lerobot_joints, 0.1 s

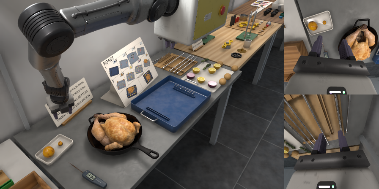R joints 26 54 -51 70 64 -64 -78, 450 -501 123, 0 1 -100, 100 -3 0, 36. L joints 19 95 -77 112 48 -19 34, 266 533 230, 30 -6 -95, -22 -98 -1, 50. Torso joints 583. Base. Camera -490 858 875, 54 -60 -60, -74 -67 0
{"right_j1.pos": 26.3, "right_j2.pos": 53.9, "right_j3.pos": -50.9, "right_j4.pos": 69.9, "right_j5.pos": 63.8, "right_j6.pos": -63.5, "right_j7.pos": -78.5, "right_grip.pos": 38, "left_j1.pos": 19.0, "left_j2.pos": 95.3, "left_j3.pos": -77.0, "left_j4.pos": 112.2, "left_j5.pos": 47.8, "left_j6.pos": -19.1, "left_j7.pos": 33.8, "left_grip.pos": 53, "t1.pos": 582.7, "forward.pos": 0.0, "left.pos": 0.0, "turn_left.pos": 0.0}

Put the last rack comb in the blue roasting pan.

{"right_j1.pos": 29.1, "right_j2.pos": 52.4, "right_j3.pos": -51.2, "right_j4.pos": 64.6, "right_j5.pos": 64.8, "right_j6.pos": -63.6, "right_j7.pos": -87.3, "right_grip.pos": 38, "left_j1.pos": 19.0, "left_j2.pos": 95.3, "left_j3.pos": -77.1, "left_j4.pos": 112.3, "left_j5.pos": 47.8, "left_j6.pos": -19.1, "left_j7.pos": 33.8, "left_grip.pos": 53, "t1.pos": 582.7, "forward.pos": 0.0, "left.pos": 0.0, "turn_left.pos": 0.0}
